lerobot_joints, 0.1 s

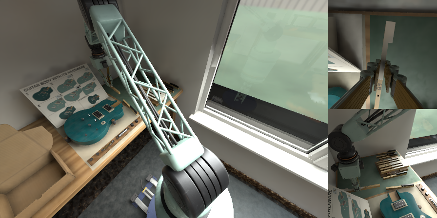R joints 19 57 66 0 57 -12, 967 -323 937, 1 -1 -100, -12 -99 1, 12. Torso joints 146. Base. Camera 28 145 1577, 42 -56 -72, -80 -60 0
{"j1.pos": 18.9, "j2.pos": 56.8, "j3.pos": 65.9, "j4.pos": -0.3, "j5.pos": 56.8, "j6.pos": -11.9, "grip.pos": 7, "t1.pos": 145.7, "forward.pos": 0.0, "left.pos": 0.0, "turn_left.pos": 0.0}

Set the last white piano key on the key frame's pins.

{"j1.pos": 20.6, "j2.pos": 54.0, "j3.pos": 68.3, "j4.pos": -0.2, "j5.pos": 57.9, "j6.pos": -13.6, "grip.pos": 0, "t1.pos": 145.7, "forward.pos": -0.1, "left.pos": 0.0, "turn_left.pos": 0.0}
